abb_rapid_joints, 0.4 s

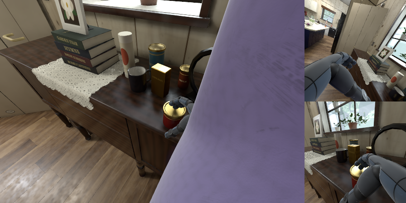R joints -41 29 -27 127 118 70 -35, 234 -295 86, 71 9 -70, 25 -96 14, 83, tips 17 -11 104, 26 93 106, 7 93 106. L joints 4 27 -16 131 44 -54 64, 401 102 293, 9 -90 -43, -100 -10 0, 83, tips 17 11 104, 26 -92 107, 7 -92 107. Torso joints 625. Camera 171 -69 383, 35 -62 -71, -87 -50 0
T_ROB_R: MoveAbsJ [-41.0,28.5,-26.8,127.1,117.7,70.0,-34.7], vmax, fine, tool0;
T_ROB_R: g_MoveTo 82.6;
T_ROB_R: Set_thumb [16.9,-11.1,103.7];
T_ROB_R: Set_index [26.3,93.0,106.3];
T_ROB_R: Set_middle [7.2,93.0,106.3];
T_ROB_L: MoveAbsJ [4.5,27.2,-16.1,130.9,43.7,-53.6,64.0], vmax, fine, tool0;
T_ROB_L: g_MoveTo 82.6;
T_ROB_L: Set_thumb [16.7,10.8,104.2];
T_ROB_L: Set_index [26.3,-91.7,106.6];
T_ROB_L: Set_middle [7.2,-91.7,106.6];
Set_torso [625.0];

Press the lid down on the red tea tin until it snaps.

T_ROB_R: MoveAbsJ [-44.3,30.9,-25.0,133.3,120.0,70.0,-34.2], vmax, fine, tool0;
T_ROB_R: g_MoveTo 81.6;
T_ROB_R: Set_thumb [16.9,-11.2,103.7];
T_ROB_R: Set_index [26.3,91.9,106.2];
T_ROB_R: Set_middle [7.2,80.2,109.3];
T_ROB_L: MoveAbsJ [4.5,27.2,-16.1,131.0,43.7,-53.7,64.0], vmax, fine, tool0;
